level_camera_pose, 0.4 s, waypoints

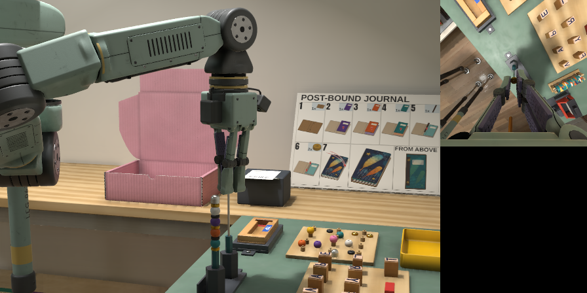R 13 201 987, 0 100 0, 63 0 -78, 11. Camera 369, 0 14 99, 100 0 0
R503550497500600500563500422011

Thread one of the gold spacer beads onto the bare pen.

R503552497500600500563500422007
